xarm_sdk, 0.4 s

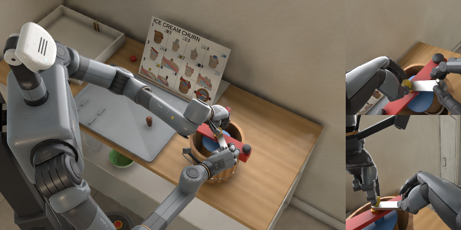R 622 -43 250, 39 71 -59, 91 -21 35, 12, tips 17 33 124, 25 62 125, 6 62 125, -13 40 67. L 620 43 259, 1 1 -100, -85 -53 -1, 15, tips 16 -30 123, 25 -64 125, 6 -61 124, -13 -40 62. Base. Camera 260 -834 1572, 12 59 -79, 97 -23 -2
right.set_servo_cartesian([621.6, -43.5, 249.6, 149.1, -46.6, 100.6])
right.set_gripper_position(110)
right.move_thumb(16.7, 32.7, 123.6)
right.move_index(24.8, 61.6, 124.6)
right.move_middle(5.6, 61.7, 124.7)
right.move_ring(-13.1, 40.3, 66.9)
left.set_servo_cartesian([619.7, 42.7, 258.6, -179.3, -0.1, -58.3])
left.set_gripper_position(136)
left.move_thumb(16.0, -30.5, 122.6)
left.move_index(25.0, -63.7, 124.8)
left.move_middle(5.6, -60.9, 123.8)
left.move_ring(-13.2, -40.2, 61.6)
base.move(0.0, 0.0, 0.0)

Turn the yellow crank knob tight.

right.set_servo_cartesian([622.0, -43.3, 249.2, 149.1, -46.6, 100.6])
right.set_gripper_position(116)
right.move_thumb(15.9, 32.3, 123.6)
right.move_index(24.8, 62.0, 124.5)
right.move_middle(5.6, 60.8, 123.8)
right.move_ring(-13.1, 40.3, 66.2)
left.set_servo_cartesian([619.0, 42.8, 253.8, -179.7, 0.2, -94.1])
left.set_gripper_position(0)
left.move_thumb(20.0, -58.0, 111.8)
left.move_index(24.0, -46.7, 118.8)
left.move_middle(5.6, -49.9, 118.8)
left.move_ring(-13.2, -41.2, 57.3)
